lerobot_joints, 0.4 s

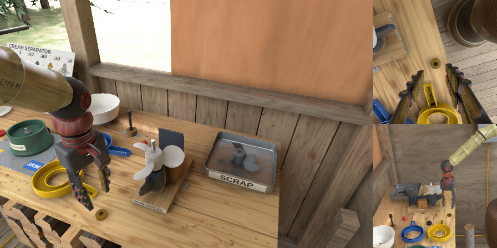R joints 8 -11 31 107 1 51 -65, 463 -59 97, 3 1 -100, -82 57 -2, 47. Torso joints 109. Camera 71 -291 579, 83 0 -55, 2 -100 3
{"j1.pos": 8.4, "j2.pos": -11.0, "j3.pos": 31.3, "j4.pos": 107.3, "j5.pos": 1.0, "j6.pos": 50.8, "j7.pos": -64.5, "grip.pos": 36, "t1.pos": 108.8}

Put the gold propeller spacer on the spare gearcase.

{"j1.pos": 7.9, "j2.pos": -9.1, "j3.pos": 32.6, "j4.pos": 107.1, "j5.pos": 0.2, "j6.pos": 49.4, "j7.pos": -66.7, "grip.pos": 36, "t1.pos": 108.9}
